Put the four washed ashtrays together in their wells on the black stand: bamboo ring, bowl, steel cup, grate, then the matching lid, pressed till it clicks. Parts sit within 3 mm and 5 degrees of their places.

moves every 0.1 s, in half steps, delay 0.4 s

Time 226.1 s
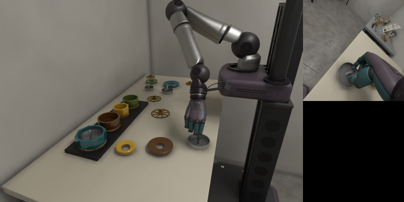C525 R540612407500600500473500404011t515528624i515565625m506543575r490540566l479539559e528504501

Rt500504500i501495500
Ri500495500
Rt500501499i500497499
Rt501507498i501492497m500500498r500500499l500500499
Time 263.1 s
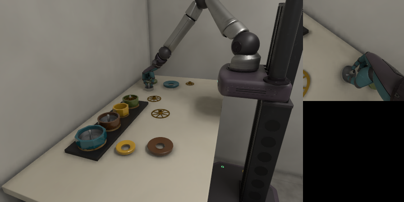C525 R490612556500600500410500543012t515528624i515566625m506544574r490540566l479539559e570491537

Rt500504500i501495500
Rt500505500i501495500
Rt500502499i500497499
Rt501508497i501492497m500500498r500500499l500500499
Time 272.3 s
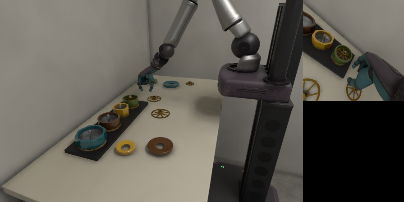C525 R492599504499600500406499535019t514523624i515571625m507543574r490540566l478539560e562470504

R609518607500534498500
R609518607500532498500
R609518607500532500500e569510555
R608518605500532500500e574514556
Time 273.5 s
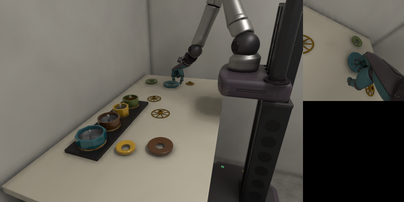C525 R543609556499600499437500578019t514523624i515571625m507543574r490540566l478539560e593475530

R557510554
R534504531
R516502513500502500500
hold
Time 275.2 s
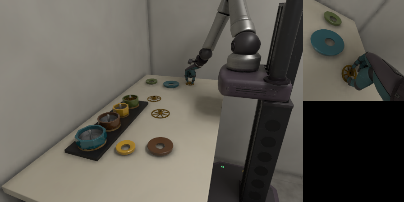C525 R562617575500600500447500585019t514523624i515571625m507543574r490540566l478539560e608484540

Ri500496500
Rt500503500i500496500
Rt500505500i500496500
Rt500505500i500495500
Rt500502499i500498499
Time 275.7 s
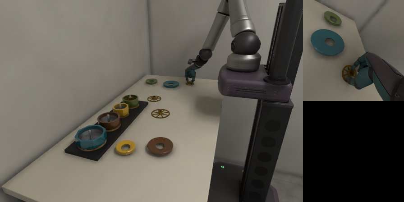C525 R562617575500600500447500585012t515527625i516565625m507543574r490540566l478539560e608484540

Rt501507498i501493498m500500499r500500499l500500498
Rt501512496i502488496m500500497r500500497l501500497
Rt501514496i502487496
Rt501514496i502486496m500500497r500500497l501501497
R502490500m500500497r500500497
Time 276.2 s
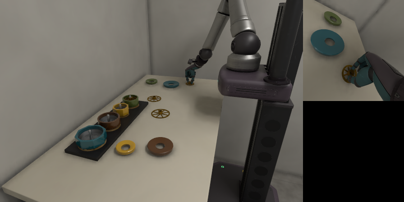C525 R562617575500600500447500585009t515529625i515563626m507543574r490540566l478539560e608484540

R502478500m500500497l501500498
R501466498m500500497r500500497l500500498
R500458498
R500466498m500500497r500501497l500500498
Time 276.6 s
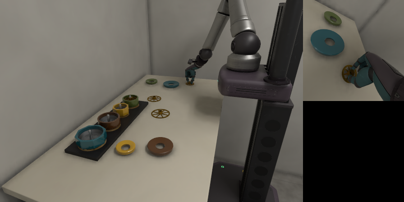C525 R562617575500600500447500585007t516530624i516561625m507544570r490540562l479539556e608483540

hold
R501490498m500500497r500501498l500501498
hold
hold
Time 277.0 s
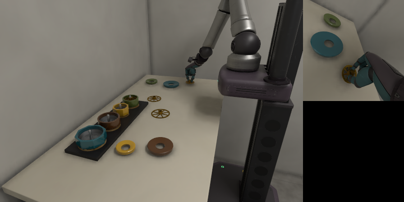C525 R562612575500600500447500585007t516530624i515561625m507544567r490540559l479540554e608479536

Rm500501498r499501499l500501499
R497498497
R480494478500498500500
R458490457500494500500r500502499
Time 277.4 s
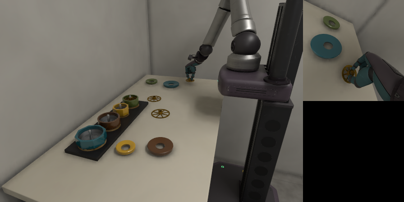C525 R562611575500600500447500585007t516530624i515561625m507544564r490541557l478541552e608478535

R431486429500488500500
R412482411500484500500
R402480397500480500500
R397478392500478500500e425478463
R396478390500474500500e428480460
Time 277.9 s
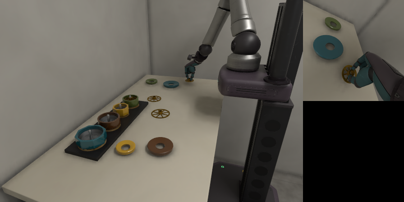C525 R558610572500600499446501584008t516530624i515561625m507545562r490543556l478541551e603477533

R394478390500472502500
R394478390500470502500
R394478390500470502500
R394478390500468500500
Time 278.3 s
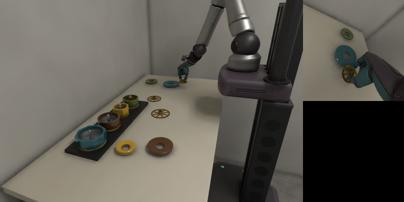C525 R543607556500600499437501578008t516530624i515561625m507545562r490543556l478541551e591473528

R396478390500468500500
R395478392500468500500
R396478390500466502500
R396478390499466502500e445496446
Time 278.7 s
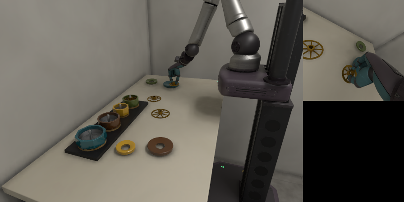C525 R527604540500600500426500567008t516530624i515561625m507545562r490543556l478541551e580470520

R397478392499466502500e447498443
R395478392500466500500e446500439
R395478392500468500500
R394478390500468500500
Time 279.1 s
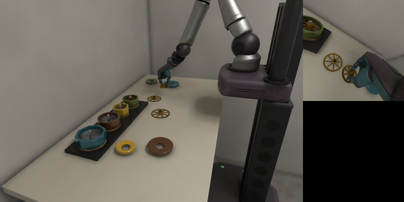C525 R510601523500600500415500553008t516530624i515561625m507545562r490543556l478541551e570469511

R394476390500470502500
R394476390500470502500
R397478392500472502500
R397480394498474500500
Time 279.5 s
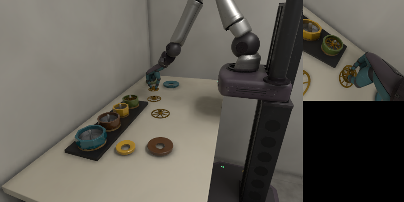C525 R492598504500600500406500535008t516530624i515561625m507545562r490543556l478541551e561469500

R400484395498476500500
R400488395500478502500
R405496398500480502500
R421510414500484502500
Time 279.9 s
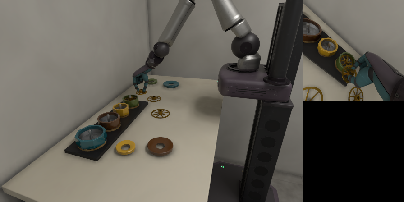C525 R475595488500600500402500520008t516530624i515561625m507545562r490543556l478541551e553470484

R444524440500490502500
R469524466t499514496i502487495
hold
hold
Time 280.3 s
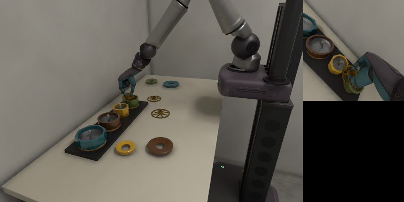C525 R461594474500600500401500510007t516530624i515561625m507545562r490543556l478541551e545477461

hold
R502498500
hold
hold
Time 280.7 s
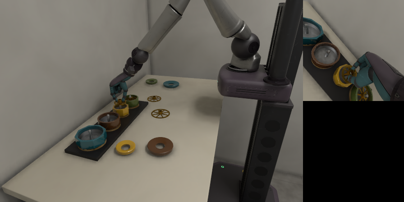C525 R456598468500600500400500507007t514530624i515561625m507545562r490543556l478541551e542481458

R502502501t501514496
R502508501
R502512501
R503516503
R504524501
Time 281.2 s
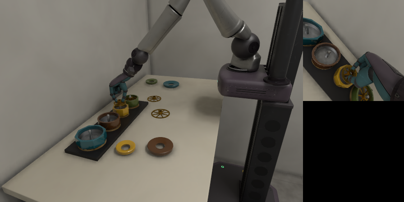C525 R456598467499600500400499507007t514530624i515561625m507545562r490543556l478541551e542481458

R504532501
R502534501
R502530501
R502520501t502514496
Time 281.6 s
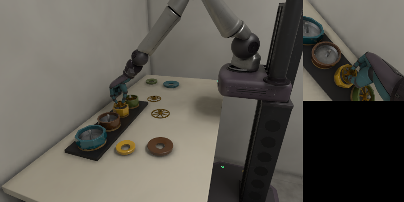C525 R456601468499600500400499507007t514530624i515561625m507545562r490543556l478541551e540482461

hold
hold
hold
hold
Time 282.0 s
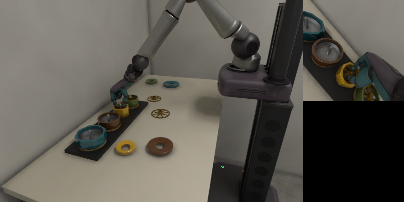C525 R456606468500600500400500507007t515530624i515561625m507545562r490543556l478541551e537484467

Rt501510497i502490497
Rt500503499i500497499
Rt500499500i500501500
Rt500497500i500503500
R502498501t500496500i500504500
hold
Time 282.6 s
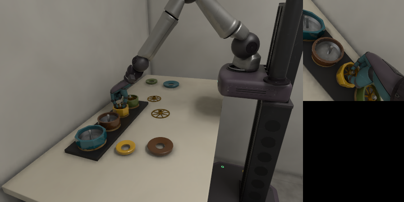C525 R456606468499600500400499507008t515530624i516561625m507545562r490543556l478541551e537484468

Ri500503500m500499503r500499502l500499501
Ri500502500m500499507r500500504l501497503
Ri500502500m499499509r500499504l501498505
Rr500497504l500499503
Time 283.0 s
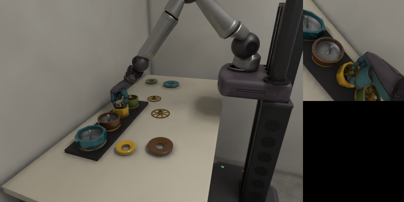C525 R456606468499600500400499507014t515526624i515566625m507545562r490543556l478541551e537484468

R502492501m499500505r500497504l500500502
R502472501m500500502r500499504l500501503
R505448503t500497500i500502500m500500502r500500504e531480426
R519434520r500500502l500501503e542466444
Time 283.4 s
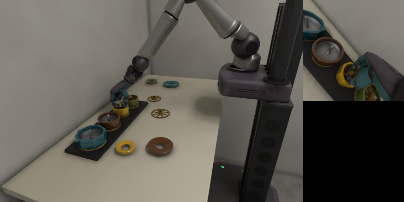C525 R456606468499600500400499507015t515525624i515568625m506543570r490542560l479539555e537484468

R537438542500502500500r500500502l500500502e545456491
R558456568500506500500e543450564
R573478587500508500500
R584494597500510500500l501499500
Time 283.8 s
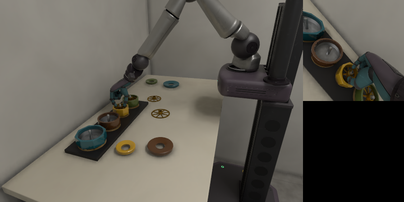C525 R456602468500600500400500507017t515524624i516569625m506543573r490540565l478540558e541481461

R590502605500510500500
R595506610500512500500
R598508614500512500500
R601514617500514500500
